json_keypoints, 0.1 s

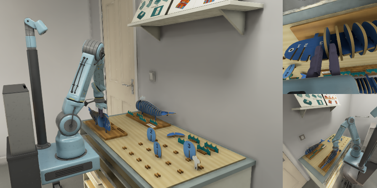R 315 232 939, 0 0 -100, 0 100 0, 16. Base. Camera -175 -1197 1362, 48 85 -19, 87 -50 -2
{"arm": {"points": [315.2, 232.4, 1059.4, 315.2, 214.2, 939.4, 315.1, 250.2, 939.4]}, "base": [0.0, 0.0, 0.000]}

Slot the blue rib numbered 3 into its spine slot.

{"arm": {"points": [315.2, 232.4, 1081.4, 315.2, 214.2, 961.4, 315.1, 250.2, 961.4]}, "base": [0.0, 0.2, 0.000]}
